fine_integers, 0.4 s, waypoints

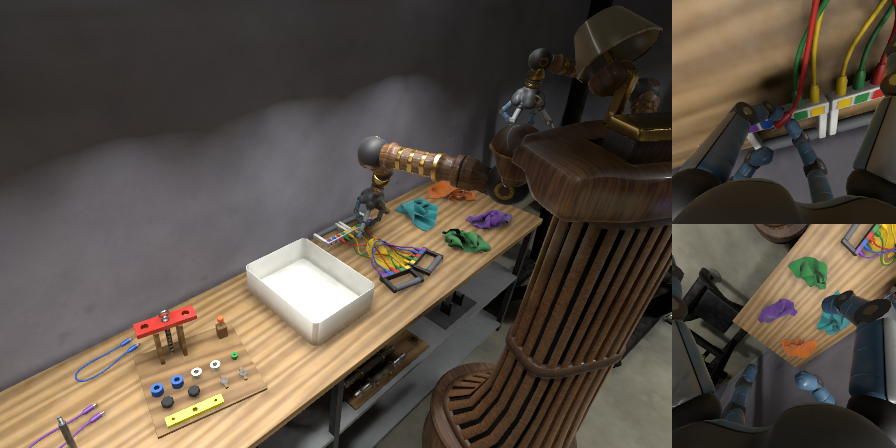R 567 -153 526, 0 0 -100, 88 47 0, 163, tips 0 -148 155, 80 0 179, 0 35 132, -80 0 179. L 752 409 42, 12 18 -98, -86 52 0, 163, tips 0 148 155, 15 0 178, 0 -34 132, -15 0 178. Base. Camera -901 1089 1170, 80 -26 -54, -28 -96 5
56688,-15322,52590,16222,26866,34,16289,0,-14799,15482,8024,-18,17922,19,3451,13192,-8006,-15,17884,75167,40917,4216,-14475,25651,1546,16291,0,14828,15466,1475,20,17757,7,-3423,13225,-1470,42,17768,0,0,0

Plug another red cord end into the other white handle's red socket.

56706,-15307,52536,16228,26866,15,16269,0,-14803,15477,8009,-42,17907,24,3471,13213,-7962,-45,17839,75120,40914,3676,-14359,25420,1795,16287,0,14824,15469,926,7,17468,6,-3370,13272,-866,-26,17464,-5,-9,-6
